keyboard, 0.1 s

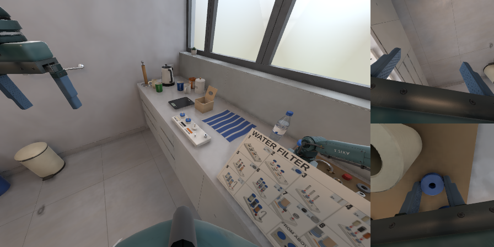R 521 582 341, 0 100 0, -62 0 78, 40. L -321 143 260, 0 100 0, -100 0 -1, 110. Base. Camera 604, 0 62 79, 100 0 0

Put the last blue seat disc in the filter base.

R> r2 x10
